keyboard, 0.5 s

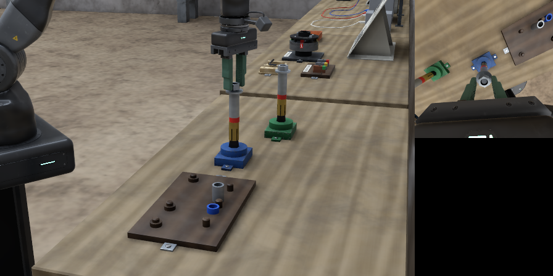R 58 346 1312, 0 100 0, -66 0 -75, 34. Camera 538, 0 34 94, 100 1 0

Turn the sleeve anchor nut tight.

> a1 x34
